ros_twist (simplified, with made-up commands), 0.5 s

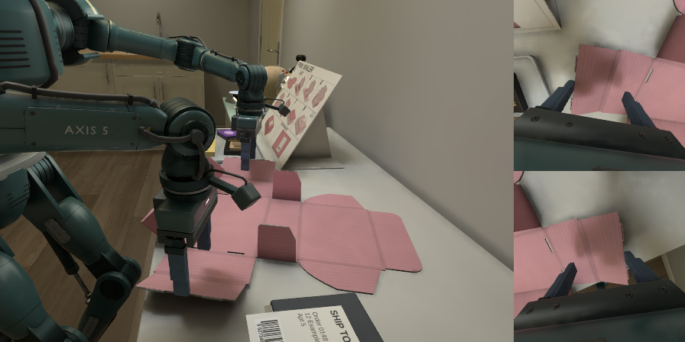R 521 -241 856, 0 5 -100, -1 -100 -5, 87. L 523 195 855, 0 -5 -100, 1 -100 5, 88. Base. Camera 667 -641 1179, -13 91 -39, 99 16 3

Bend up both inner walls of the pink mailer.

right_twist: {linear: {x: -0.001, y: -0.033, z: -0.048}, angular: {x: 0.73, y: -0.02, z: 0.01}}
right_gripper: {position: 0.075}
left_twist: {linear: {x: -0.002, y: 0.031, z: -0.048}, angular: {x: -0.74, y: 0.01, z: -0.01}}
left_gripper: {position: 0.075}
cmd_vel: {linear: {x: 0.000, y: 0.000}, angular: {z: 0.000}}
